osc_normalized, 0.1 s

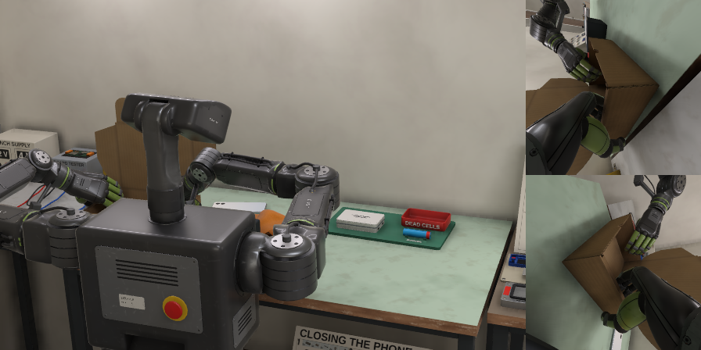R 520 218 847, 54 2 -84, -3 100 0, 43, tips 15 18 124, 21 76 125, 4 76 125, -12 76 122, -28 78 109. L 513 448 846, 70 2 -71, -4 100 0, 43, tips 15 -18 124, 21 -76 125, 4 -76 125, -12 -76 122, -28 -78 109. Base. Camera -1187 -653 1607, 88 34 -33, 35 -94 -3

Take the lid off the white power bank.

[-0.001, -0.003, 0.061, 0.000, 0.000, 0.000, 0.11, 0.000, 0.000, 0.000, 0.000, 0.000, 0.000, 0.000, 0.000, 0.000, 0.000, 0.000, 0.000, 0.000, 0.000, 0.000, -0.002, 0.001, 0.061, 0.000, 0.000, 0.000, 0.10, 0.000, 0.000, 0.000, 0.000, 0.000, 0.000, 0.000, 0.000, 0.000, 0.000, 0.000, 0.000, 0.000, 0.000, 0.000, 0.000, 0.000, 0.000]
